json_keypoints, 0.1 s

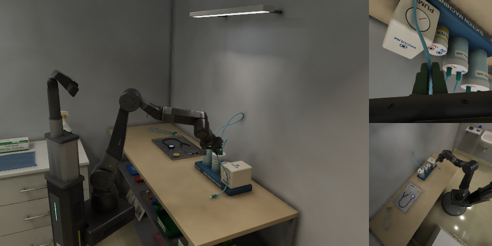R 487 -435 231, 66 -10 -74, -15 95 -26, 5. Base. Camera -789 -1113 833, 78 56 -29, 59 -81 4
{"arm": {"points": [407.5, -423.1, 320.1, 489.1, -446.6, 234.3, 485.1, -422.4, 227.7]}, "base": [0.0, 0.0, 0.000]}

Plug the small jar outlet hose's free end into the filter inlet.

{"arm": {"points": [408.5, -466.9, 338.5, 489.8, -473.4, 249.5, 481.1, -449.6, 243.6]}, "base": [0.1, 0.0, 0.000]}
